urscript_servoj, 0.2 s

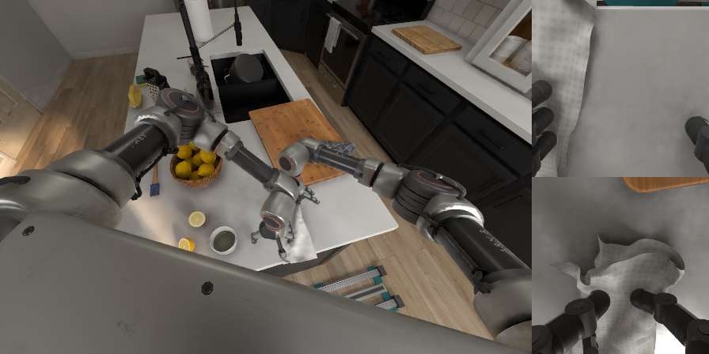R joints 62 6 -91 67 -108 87 -57, 462 12 36, -19 -11 -97, 50 -87 0, 15, tips 0 -17 145, 23 102 129, 0 15 146, -23 102 130. L joints 76 13 -121 105 -113 64 -142, 326 53 24, -1 4 -100, -44 90 4, 106, tips 0 63 145, 23 -61 146, 0 -61 147, -23 -61 147. Torso joints 920. Base. Head 15 56. Camera 119 19 723, 54 14 -83, 26 -97 0
servoj([1.0782, 0.0984, -1.5799, 1.1613, -1.8789, 1.5166, -0.9965]) # right
rq_move(224) # right
set_thumb([0.000, -0.017, 0.145]) # right
set_index([0.023, 0.102, 0.129]) # right
set_middle([0.000, 0.015, 0.146]) # right
set_ring([-0.023, 0.102, 0.130]) # right
servoj([1.3317, 0.2217, -2.1099, 1.8349, -1.9719, 1.1219, -2.4842]) # left
rq_move(40) # left
set_thumb([0.000, 0.063, 0.145]) # left
set_index([0.023, -0.061, 0.146]) # left
set_middle([0.000, -0.061, 0.147]) # left
set_ring([-0.023, -0.061, 0.147]) # left
set_torso([0.920])
set_base([0.000, 0.000, 0.0000])
set_head([0.2605, 0.9786])

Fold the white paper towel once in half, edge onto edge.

servoj([1.0687, 0.1066, -1.5844, 1.1427, -1.8808, 1.5025, -1.0217]) # right
rq_move(221) # right
set_thumb([0.000, -0.018, 0.145]) # right
set_middle([0.000, 0.016, 0.146]) # right
set_ring([-0.023, 0.102, 0.129]) # right
servoj([1.3246, 0.2217, -2.1141, 1.8251, -1.9783, 1.1151, -2.4878]) # left
rq_move(41) # left
set_index([0.023, -0.061, 0.147]) # left
set_base([0.000, 0.000, -0.0001])
